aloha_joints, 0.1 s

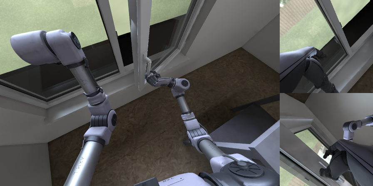R joints 10 18 87 -66 63 -3, 560 -176 917, 89 41 18, -42 91 0, 19, tips 15 22 124, 22 69 126, 5 43 74, -11 40 66, -27 37 60. L joints 55 -18 97 -19 -115 -2, 600 167 1042, 0 0 -100, -100 0 0, 96, tips 15 12 123, 26 -105 124, 5 -106 125, -16 -106 122, -40 -102 103. Torso joints 480. Base. Camera 219 -17 1412, 41 -12 -91, -27 -96 0
[0.961, -0.312, 1.693, -0.328, -2.002, -0.041, 1.00, 0.015, 0.012, 0.123, 0.026, -0.105, 0.124, 0.005, -0.106, 0.125, -0.016, -0.106, 0.122, -0.040, -0.102, 0.103, 0.170, 0.321, 1.519, -1.150, 1.093, -0.046, 0.20, 0.015, 0.022, 0.124, 0.022, 0.069, 0.126, 0.005, 0.043, 0.074, -0.011, 0.040, 0.066, -0.027, 0.037, 0.060, 0.480, 0.000, 0.000, 0.000]

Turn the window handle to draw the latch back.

[0.961, -0.312, 1.694, -0.326, -2.002, -0.041, 1.00, 0.015, 0.012, 0.123, 0.026, -0.105, 0.124, 0.005, -0.106, 0.125, -0.016, -0.106, 0.122, -0.040, -0.102, 0.103, 0.209, 0.298, 1.484, -1.180, 1.101, -0.036, 0.13, 0.015, 0.027, 0.124, 0.022, 0.063, 0.126, 0.005, 0.043, 0.074, -0.011, 0.040, 0.066, -0.027, 0.037, 0.060, 0.480, 0.000, 0.000, 0.000]
